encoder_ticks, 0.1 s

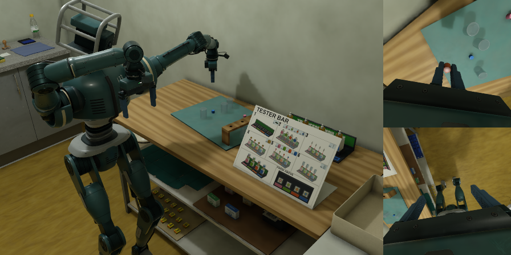R joints 134 18 -102 84 -49 98 -116, 413 -49 446, 0 0 -100, 0 -100 0, 110. L joints -36 113 -102 62 -128 -67 -76, -34 766 169, 0 0 -100, 73 -68 0, 17. Torso joints 439. Base. Camera 1459 -734 1073, -65 57 -50, 68 73 -4
3575,2256,883,3000,1492,3158,723,110,1644,3337,887,2752,587,1284,1182,17,439,0,0,2048

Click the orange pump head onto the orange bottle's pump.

3573,2255,882,2997,1491,3159,721,110,1643,3338,890,2754,585,1285,1183,0,439,10,0,2048
